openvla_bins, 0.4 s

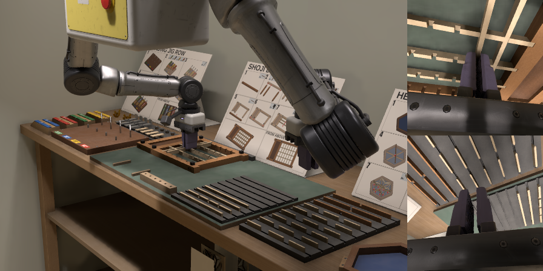R 233 59 1363, 1 96 28, -93 10 -34, 9. L -43 27 1904, 1 96 26, -60 -21 78, 4. Base. Camera 581, -1 -96 -27

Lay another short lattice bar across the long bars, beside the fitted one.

128 128 128 128 128 128 25 129 128 130 128 128 128 0 128 128 128
